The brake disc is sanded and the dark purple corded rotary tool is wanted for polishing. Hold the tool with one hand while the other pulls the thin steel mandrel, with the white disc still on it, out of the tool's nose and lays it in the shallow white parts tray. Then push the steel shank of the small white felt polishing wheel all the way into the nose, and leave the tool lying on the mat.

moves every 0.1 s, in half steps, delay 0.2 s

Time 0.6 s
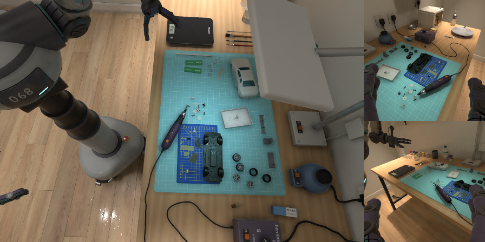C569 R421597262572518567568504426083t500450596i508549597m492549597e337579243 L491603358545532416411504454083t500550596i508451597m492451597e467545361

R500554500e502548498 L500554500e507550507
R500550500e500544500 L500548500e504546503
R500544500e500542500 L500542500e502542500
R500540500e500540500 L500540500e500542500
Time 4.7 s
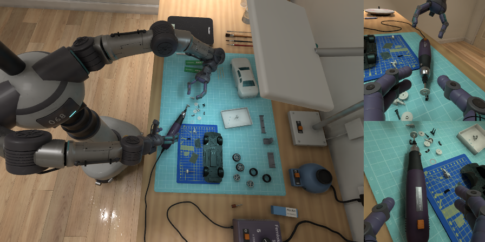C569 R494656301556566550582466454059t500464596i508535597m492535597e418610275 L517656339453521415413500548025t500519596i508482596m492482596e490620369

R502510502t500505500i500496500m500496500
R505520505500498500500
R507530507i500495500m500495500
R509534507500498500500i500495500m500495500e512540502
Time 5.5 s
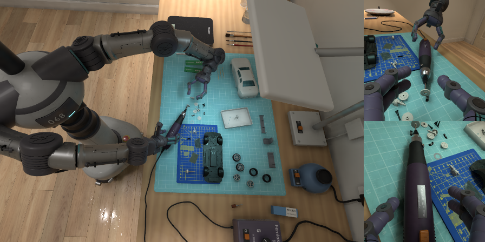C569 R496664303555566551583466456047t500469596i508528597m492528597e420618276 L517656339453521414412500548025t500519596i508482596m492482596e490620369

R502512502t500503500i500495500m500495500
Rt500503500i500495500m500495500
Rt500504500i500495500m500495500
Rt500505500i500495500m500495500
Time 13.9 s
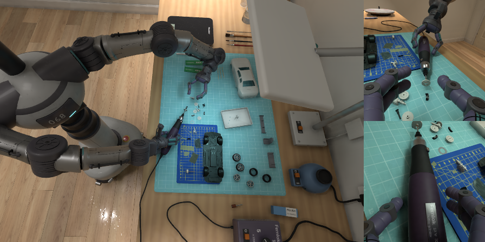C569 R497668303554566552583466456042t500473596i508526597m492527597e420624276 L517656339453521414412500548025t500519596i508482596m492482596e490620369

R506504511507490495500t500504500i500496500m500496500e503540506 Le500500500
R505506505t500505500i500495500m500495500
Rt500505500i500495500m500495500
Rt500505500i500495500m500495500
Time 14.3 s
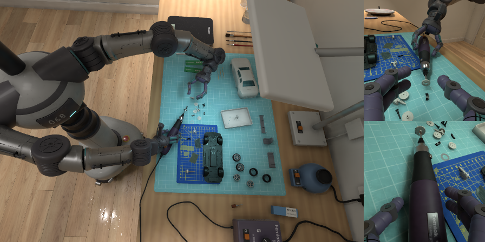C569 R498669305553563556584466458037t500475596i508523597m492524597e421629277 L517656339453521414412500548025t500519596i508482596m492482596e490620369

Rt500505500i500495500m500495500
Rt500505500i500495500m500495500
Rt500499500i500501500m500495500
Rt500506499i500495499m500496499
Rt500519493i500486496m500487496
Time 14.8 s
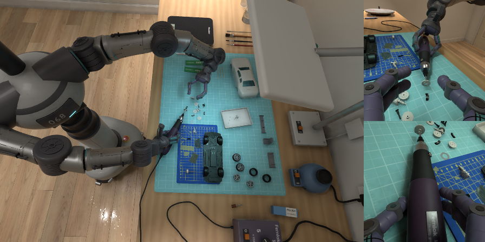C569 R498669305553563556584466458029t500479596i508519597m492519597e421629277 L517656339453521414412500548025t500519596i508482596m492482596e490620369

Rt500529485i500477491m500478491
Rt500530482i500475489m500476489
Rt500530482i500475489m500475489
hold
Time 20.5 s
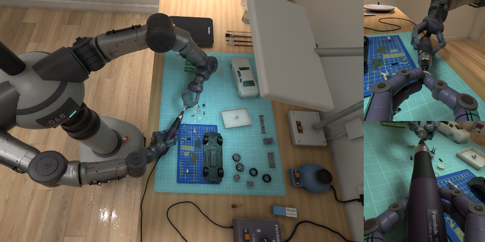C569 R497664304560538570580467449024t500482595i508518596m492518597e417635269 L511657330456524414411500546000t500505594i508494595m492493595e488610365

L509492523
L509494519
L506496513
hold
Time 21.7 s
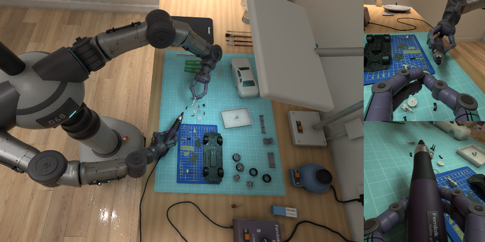C569 R497664303560541569580467450024t500482595i508518596m492518597e417634269 L520653335469526409405499532000t500505594i508494595m492493595e487610369

R500502502494500503500 L543502486506464501500
R500502502494500503500 L541500487506462501500
R500504502492500503500 L541500487506462501500
R501504504492500503500 L543500486506464503500
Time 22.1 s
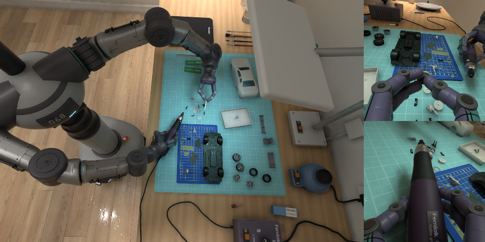C569 R497665303559545567581467451024t500482595i508518596m492518597e418634270 L529653332493531405400497506000t500505594i508494595m492493595e487608368

R501504504492500503500 L542500484508464501500
R500504502494500503500 L542500484508464501500
R500502502494500503500 L540500485506464501500e497488490
R500502502494500503500 L540500485506462501500
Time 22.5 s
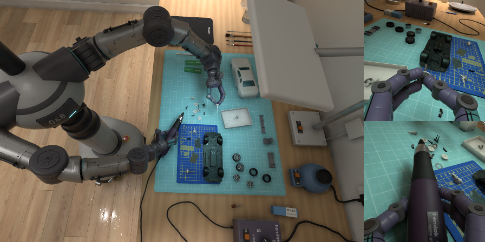C569 R497667304558550565582466453024t500482595i508518596m492518597e418632271 L539653329518536408402496479000t500505594i508493595m492493595e486605366

R500502502494500503500 L543498486506462501500
R500504502494500503500 L542498484506464501500
R500502502494500503500 L542500484506464501500
R500502502494500503500 L542502484506464501500
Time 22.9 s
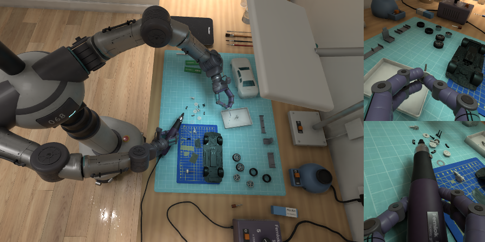C569 R497668304557554562582466454024t500482595i508518596m492518597e419631273 L549654326544541420413496450000t500505594i508493595m492493595e486602361

R500502502496500503500 L542502484506464501500
R500500502496500503500 L541506487506464501500
R500500502 L535512487506468501500
R500500502496500501500 L523524491504480501500
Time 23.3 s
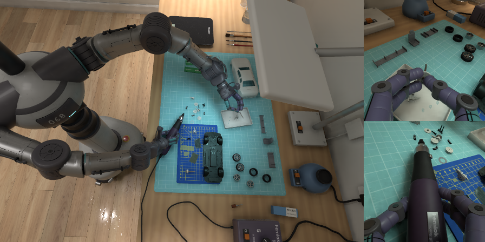C569 R498669305556557561583466456024t500482595i508518596m492518597e420631275 L559654322563544436430498429000t500505594i508494595m492493595e486604354

R500502500 L511534494502490500500
R500500500 L504524499
L500508500
hold
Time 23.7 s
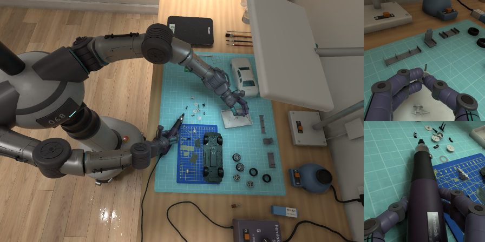C569 R498669305555559559583466456024t500482595i508518596m492518596e420631275 L563660321571546447440500420000t500505594i508493595m492493595e488608351

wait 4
L498498500
hold
hold
L500498500
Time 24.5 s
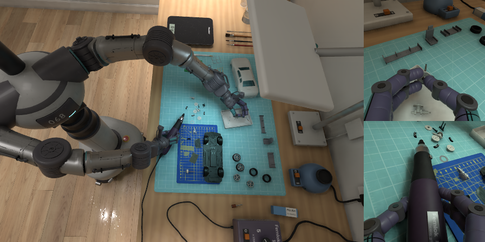C569 R498669305555558559583466456024t500482595i508518596m492518597e420631276 L563660321571546446440500420000t500505594i508493595m492493595e488608351

hold
L504504503500508500500
L509512509500516500500
L514520514500520502500
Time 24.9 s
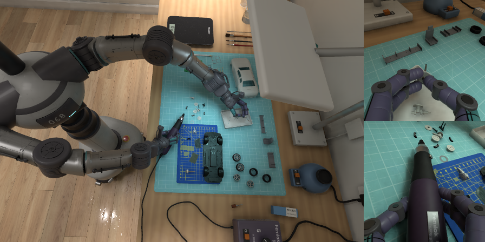C569 R498669305555558559583466456024t500482595i508518596m492518597e420631276 L564660321570546445438500422000t500505594i508494595m492493595e488609351

L512524513500520502500
L507528509502516500500
L503528506500508500500
L500518502
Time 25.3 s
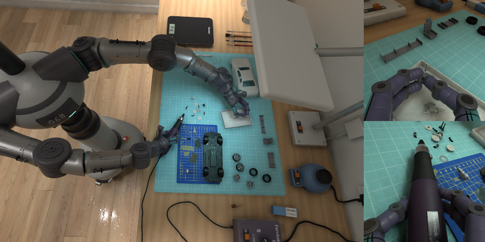C569 R498669305555558559583466456024t500482595i508518596m492518597e420631276 L566666323561547436428500431000t500505594i508493595m492493595e490620352

L500506500500500500500
Ri500475489m500474487
hold
Rt500523490i500480493m500480491 Li500510495
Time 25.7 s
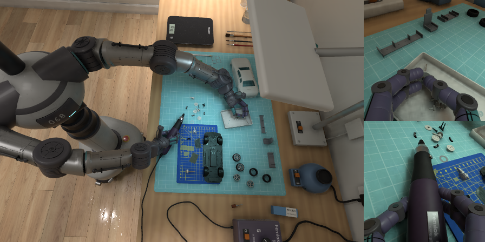C569 R498669305555558559583466456024t500482595i508518596m492518596e420631276 L566668323560547436427500431000t500505594i508493595m492493595e490623352

Rt500508498i500493499m500493498 Lt500491495i500506497m500506497
Rt500499500i500500501m500501500 Lt500502500i500498500m500499500
Ri500501500 Lt500509502i500493501m500493501
Rm500501500 Lt500511502i500492501m500492501
Rt500500499i500501499 Lt500510502i500491502m500491502
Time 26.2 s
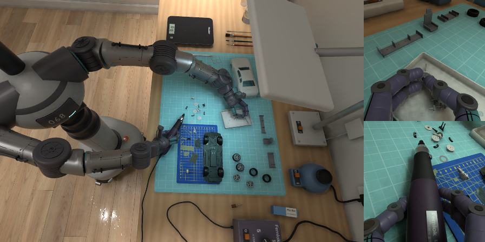C569 R498669305555558559583466456028t500480596i508519597m492519597e420631275 L566668323560547436427500431001t500505594i508493595m492493595e490623352

Rt500498500i500503500m500503500 Lt500505501i500496501m500496501
Rt500495500i500506500m500506500 Lt500501500
Rt500494500i500505500 Lm500501500
Rt500496500 Li500501500
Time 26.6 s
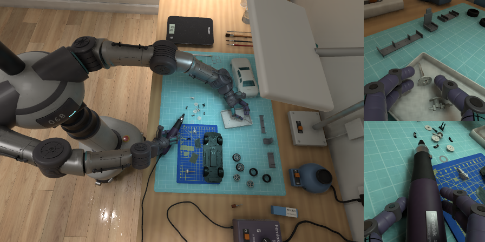C569 R498669305555558559583466456031t500478595i508521597m492521597e420631275 L566668323560547436427500431019t500516596i508485597m492485597e490623352

Rt500499500
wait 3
Le501500508
Le502500516
Le501500522
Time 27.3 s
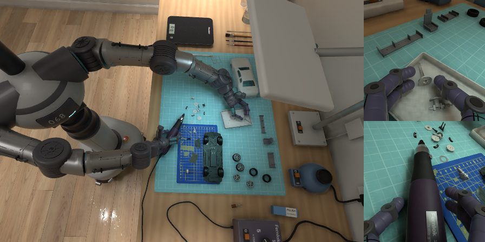C569 R498669305555558559583466456040t500474596i508525596m492526597e420631275 L566668323560547436427500431018t500515596i508486597m492486597e491623353

Le501502524
R500500500
R500488500t500496500i500504500m500503500 L500484500e500492516
R500470500t500493500i500507500m500507500 L498460498
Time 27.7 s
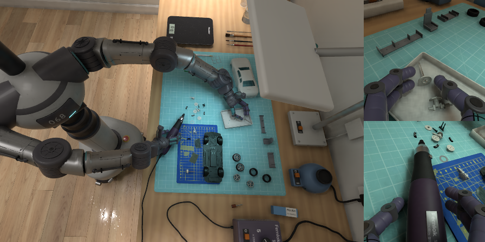C569 R498669305555559559583466456040t500474596i508525596m492526597e420631275 L566668323560547436427500431018t500515596i508486597m492486597e491623357

R494452497t500490500i500510500m500510500 L486444488503494504500
R484438488t500490500i500510500m500510500 L463442467505486509500
R466444474 L443452449508476513500
R446464459m500504500 L429474439510470517500
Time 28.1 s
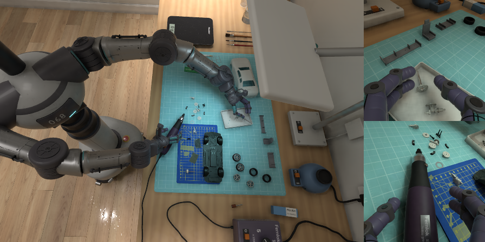C569 R498663305555559559583466456051t500468596i508531597m492531597e420627274 L565661322561548437428500430018t500515596i508486597m492486597e490616359

R432482446 L421486434513470519500
R428492443 L421484434515470518500e497496508
R426496443 L420484432514470514500e496480466
R426498441e431490438 L418494428516470512500e494480442
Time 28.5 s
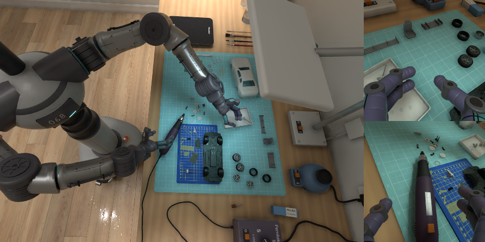C569 R487655297556558559583466456064t500462596i508538597m492538597e411616260 L551655310565559453443497418018t500515596i508486597m492486597e486605364

R430498447e432496446 L422504432515476506500e508518451
R437498454 L432512440516486500500e522560465
R444498457 L439514448515490494500e522574467
R439498452 L434516444517492490500e513578448
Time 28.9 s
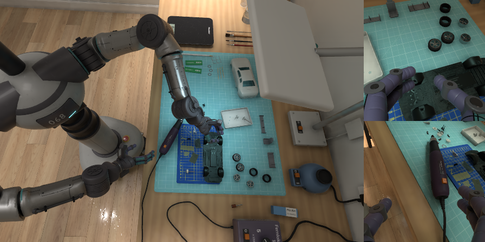C569 R470654283556558559583465456065t500462596i508538597m492538597e393612245 L532654294568569475462504408018t500515596i508486597m492486597e488608354

R432498446 L425522435519492487500e500576427
R433498448 L423524434520494485500e486566409
R439498452 L427524435520494485500e476554408
R450498460 L439520448517496490500e470538423
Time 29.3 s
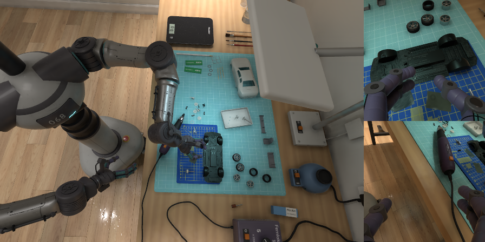C569 R457654273556558559583465456065t500462596i508538597m492538597e378613239 L517658282574566488468519407018t500515596i508486597m492486597e488623340

R462498471 L452516460511498492500e472522443
R478500485 L473508477507498495500e482510468
R491500493 L489502491e492504489
hold
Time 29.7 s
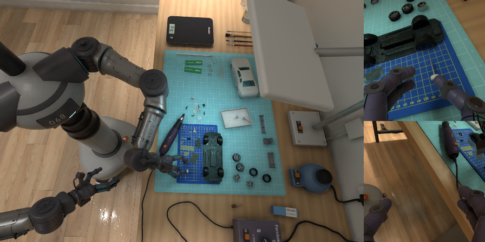C569 R447654266555558559583466456065t500462596i508538597m492538597e370614237 L506662273579561497472531409018t500515596i508486597m492486597e483628328

hold
hold
hold
L502500500
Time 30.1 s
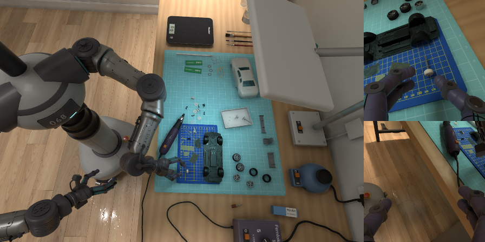C569 R446654265555558559583466456065t500462596i508538597m492538597e369614237 L505662272580560498473533409018t500515596i508486597m492486597e482629326

hold
hold
L518512498500504500500
L534526496
L530534496500504498500
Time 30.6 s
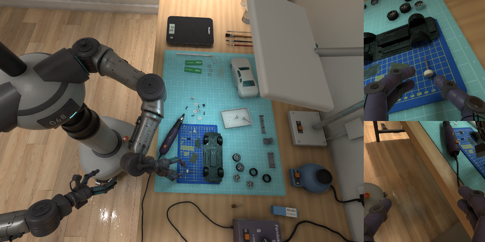C569 R446654265555558559583466456065t500462596i508538597m492538597e369614237 L505662272580560498473533409018t500515596i508486597m492486597e482629326

L514532498
L506518499
hold
hold
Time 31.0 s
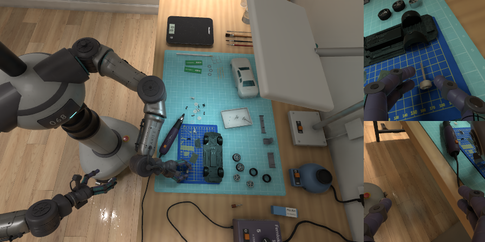C569 R446654265555558559583466456065t500462596i508538597m492538597e369614237 L511669271580560496471533410018t500515596i508486597m492486597e482632327

hold
Lt500497500i500503500m500504500
Lt500496500i500505500m500505500
L500502500m500505500
Lt500496500i500505500m500505500
Lt500497499i500502499m500503499
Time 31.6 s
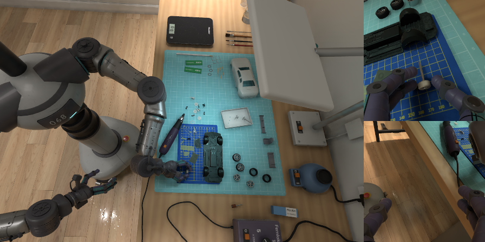C569 R446654265555558559583466456065t500462596i508538597m492538597e369614237 L511669271580560496471533410012t500512596i508489597m492489597e482632327

Lt500493497i500505498m500507497
Lm500506497
Li500504499m500507497
Lm500508497
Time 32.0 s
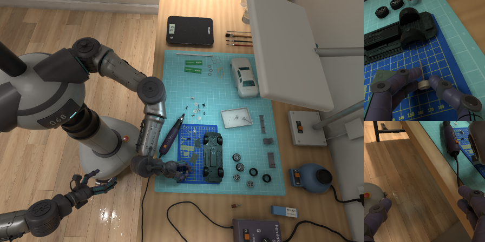C569 R446654265555558559583466456065t500462596i508538597m492538597e369614237 L511670270580560496471533410005t500509595i508494595m492490597e482632326

Lt500495498
Li500501499
L498500502t500494498i500501499m500509496
Li500501499
L500500500i500501500m500510496
Lt500493497
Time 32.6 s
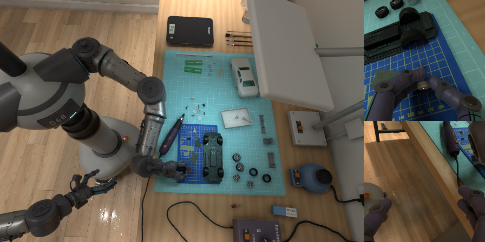C569 R446654265555558559583466456065t500462596i508538597m492538597e369614237 L511670271580560496471533410004t500508595i508497594m492490597e482632327

Li500501500
Lt500493497i500502499m500511496
hold
Lt500492497m500512495
